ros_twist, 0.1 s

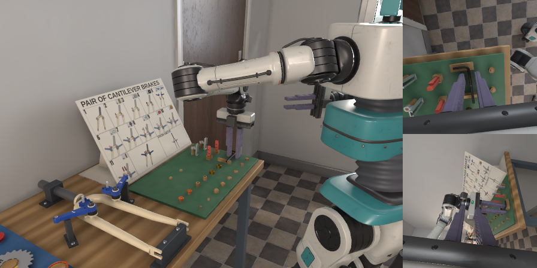R 390 51 198, 11 99 0, 0 0 -100, 22. L 366 285 28, 0 -1 -100, -75 -66 0, 23. Base. Camera -550 754 513, 87 -32 -37, -34 -94 1

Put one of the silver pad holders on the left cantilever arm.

right_twist: {linear: {x: 0.000, y: 0.000, z: 0.000}, angular: {x: 0.00, y: 0.00, z: 0.00}}
right_gripper: {position: 0.022}
left_twist: {linear: {x: 0.000, y: 0.000, z: 0.090}, angular: {x: 0.00, y: 0.00, z: 0.00}}
left_gripper: {position: 0.023}
cmd_vel: {linear: {x: 0.000, y: 0.000}, angular: {z: 0.00}}
